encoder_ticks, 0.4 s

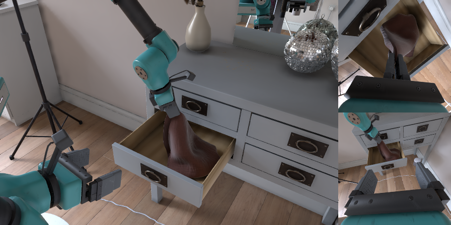R joints 39 37 130 105 57 -8, 464 -305 860, 77 55 -30, 60 -80 7, 94. L joints -9 64 83 122 -22 49, 702 20 738, 38 -5 -92, -14 -99 0, 7. Camera 515 -730 1290, 18 79 -58, 97 -22 0
2493,2467,3529,3246,2700,1955,94,1946,2776,2993,3441,1794,2605,7

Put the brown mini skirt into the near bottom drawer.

2493,2467,3529,3246,2700,1955,94,1968,2821,3015,3274,1828,2773,6
